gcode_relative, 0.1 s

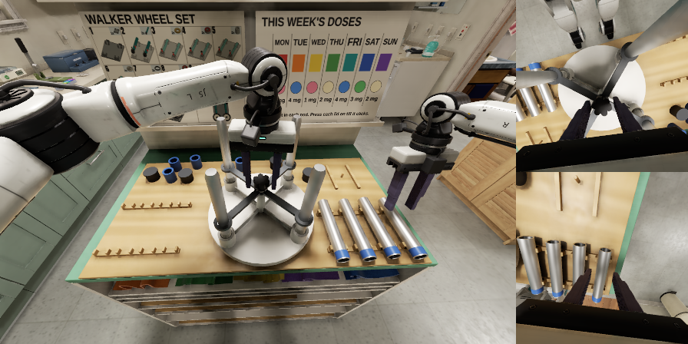R 437 -416 78, -26 0 -97, 0 -100 0, 50. L 471 -28 151, 0 0 -100, 13 99 0, 53. Base. Head -3 44. Camera 152 -4 497, 72 -3 -69, -5 -100 0

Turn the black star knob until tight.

T2 G91 G1 X-0.6 Y0.0 Z-0.1 A0.0 B0.0 C11.9 S53.4
